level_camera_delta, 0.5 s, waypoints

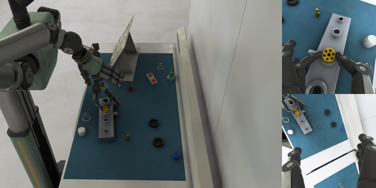R -158 720 900, 37 90 22, 91 -30 -29, 126, tips 0 -75 145, 23 74 147, 0 74 147, -23 74 147. L -218 1121 1176, 26 67 -70, -94 0 -35, 24, tips 0 21 144, 23 -80 144, 0 -20 146, -23 -80 144. Base. Camera 2095, -1 66 75, 100 1 0

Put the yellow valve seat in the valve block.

R502501499500500500500 L501506498501499500486t500476489i500501501m500537480r500501501 B501499500
